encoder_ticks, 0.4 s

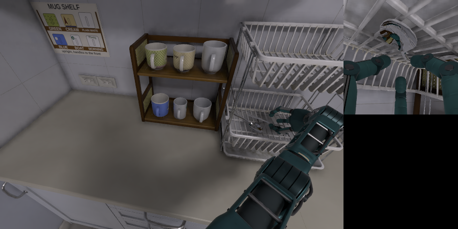R joints 52 69 39 15 -60 -129, 614 -479 88, 71 25 -66, -13 97 23, 36, tips 0 -27 152, 22 13 153, -22 13 153. Torso joints 521. Base. Head -1 41. Camera 115 -2 573, 75 -2 -66, -2 -100 0
2644,2828,2489,2222,1361,583,36,0,-27,152,22,13,153,-22,13,153,521,0,0,2048,2033,2519

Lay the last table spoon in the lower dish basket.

2691,2796,2704,2259,1226,510,44,0,-30,152,26,15,153,-26,15,153,521,0,0,2048,2033,2519
